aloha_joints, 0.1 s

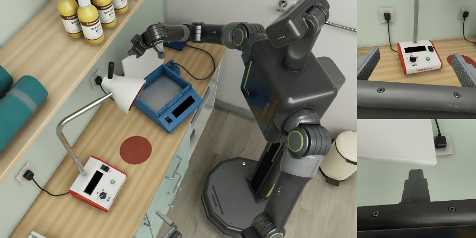R joints 18 53 118 26 -102 54, 526 -479 370, 51 -41 -76, 61 79 -1, 0. L joints 20 28 66 -66 63 -92, 626 260 251, 54 -84 -7, -84 -54 -5, 110. Torso joints 890. Camera 602 582 1425, -15 -52 -84, -96 27 0
[0.352, 0.496, 1.160, -1.158, 1.103, -1.612, 1.00, 0.320, 0.925, 2.059, 0.458, -1.780, 0.937, 0.00, 0.890]

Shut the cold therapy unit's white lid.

[0.351, 0.496, 1.162, -1.158, 1.103, -1.612, 1.00, 0.360, 0.933, 1.937, 0.464, -1.706, 0.880, 0.00, 0.889]
